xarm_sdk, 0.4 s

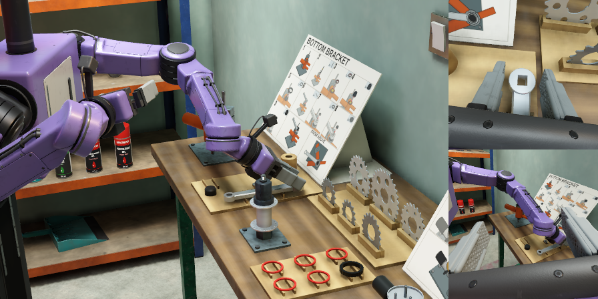R 363 -306 1215, 16 99 -7, 95 -13 29, 94. L 664 14 902, 76 24 -60, 31 -95 0, 46. Camera 697 -1582 1645, -11 92 -38, 99 11 -4
right.set_servo_cartesian([362.8, -305.9, 1215.0, 103.6, -72.8, 158.0])
right.set_gripper_position(850)
left.set_servo_cartesian([664.0, 14.0, 901.9, 179.8, -53.3, 18.0])
left.set_gripper_position(417)

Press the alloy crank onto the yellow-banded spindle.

right.set_servo_cartesian([362.7, -305.7, 1215.0, 103.6, -72.7, 158.0])
left.set_servo_cartesian([665.1, 14.2, 898.4, 180.1, -53.2, 17.8])
